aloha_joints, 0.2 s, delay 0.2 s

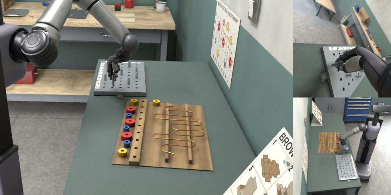R joints 129 -5 -50 116 -98 77 29, 391 -288 84, -1 0 -100, 56 83 0, 3, tips 12 32 105, 20 48 105, 5 46 105, -8 35 50. Torso joints 775. Base. Camera -938 -889 689, 86 29 -43, 34 -94 4
[2.258, -0.086, -0.867, 2.018, -1.703, 1.351, 0.510, 0.03, 0.012, 0.032, 0.105, 0.020, 0.048, 0.105, 0.005, 0.046, 0.105, -0.008, 0.035, 0.050, 0.775, 0.000, 0.000, 0.000]

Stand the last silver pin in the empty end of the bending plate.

[2.206, -0.111, -0.784, 1.945, -1.630, 1.305, 0.563, 0.00, 0.013, 0.037, 0.103, 0.019, 0.045, 0.104, 0.005, 0.044, 0.104, -0.008, 0.035, 0.050, 0.775, 0.000, 0.000, 0.000]
